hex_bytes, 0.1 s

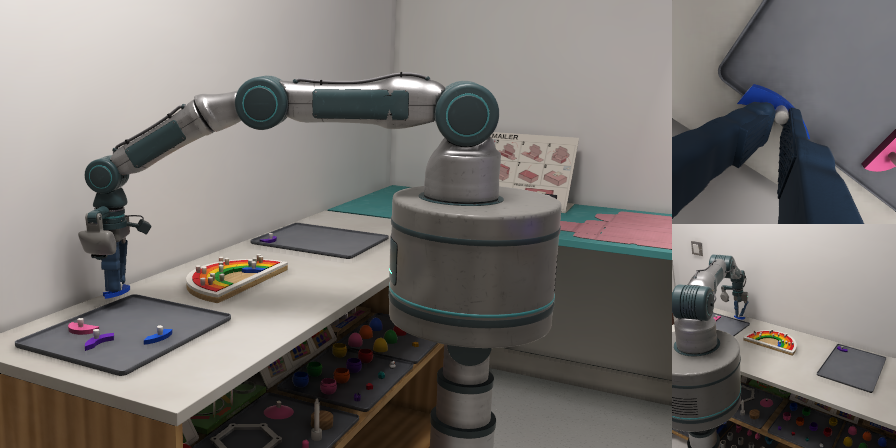R -482 515 1579, 1 100 0, -7 0 -100, 10. Base. Camera 1332, 0 23 97, 100 -2 0

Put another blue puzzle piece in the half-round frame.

7FF8007E8800800800E93800800800
